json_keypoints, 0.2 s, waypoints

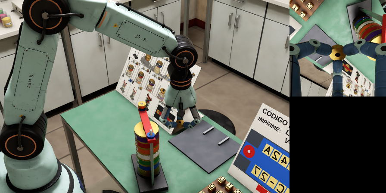R 395 -216 256, 1 -1 -100, -31 95 -1, 21, tips 0 -19 131, 16 9 131, -15 8 132. Base. Camera -131 -763 922, 47 65 -59, 79 -61 -4
{"arm": {"points": [393.7, -214.8, 376.0, 400.8, -235.2, 256.2, 388.2, -196.3, 255.8], "thumb": [0.0, -19.4, 131.5], "index": [16.4, 8.8, 131.4], "middle": [-15.0, 8.5, 131.9]}, "base": [0.0, 0.0, 0.000]}

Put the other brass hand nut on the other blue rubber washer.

{"arm": {"points": [362.3, -207.7, 399.1, 368.2, -220.4, 279.2, 356.3, -197.2, 279.0], "thumb": [0.0, -15.2, 129.2], "index": [9.1, 5.4, 127.2], "middle": [-7.6, 5.0, 127.6]}, "base": [-0.1, 0.1, 0.000]}
